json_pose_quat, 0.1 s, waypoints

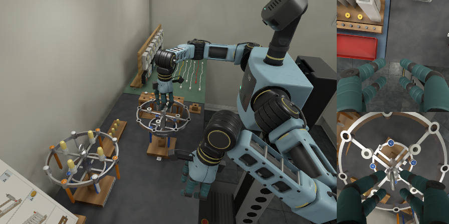R 454 4 297, 0 0 -100, -54 84 0, 23, tips 18 -20 131, 19 20 131, -19 20 131, -19 -20 131. L 300 440 351, 20 1 -98, 10 -100 1, 23, tips 18 19 131, 19 -19 131, -19 -19 131, -19 20 131. Base. Camera 328 766 854, 10 -78 -61, -99 -17 4
{"right": {"position": [0.454, 0.004, 0.297], "rotation": [0.002, -0.280, 0.960, 0.001], "gripper": 0.023, "thumb": [0.018, -0.020, 0.131], "index": [0.019, 0.020, 0.131], "middle": [-0.019, 0.020, 0.131], "ring": [-0.019, -0.020, 0.131]}, "left": {"position": [0.300, 0.440, 0.351], "rotation": [0.000, -0.994, -0.049, -0.100], "gripper": 0.023, "thumb": [0.018, 0.019, 0.131], "index": [0.019, -0.019, 0.131], "middle": [-0.019, -0.019, 0.131], "ring": [-0.019, 0.020, 0.131]}, "base": [0.000, 0.000, 0.000]}

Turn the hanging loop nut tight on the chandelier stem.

{"right": {"position": [0.454, 0.005, 0.312], "rotation": [0.001, -0.535, 0.845, 0.001], "gripper": 0.011, "thumb": [0.018, -0.013, 0.130], "index": [0.019, 0.013, 0.130], "middle": [-0.019, 0.012, 0.129], "ring": [-0.019, -0.013, 0.130]}, "left": {"position": [0.299, 0.440, 0.351], "rotation": [0.000, -0.994, -0.047, -0.099], "thumb": [0.018, 0.020, 0.131], "middle": [-0.019, -0.020, 0.130]}}
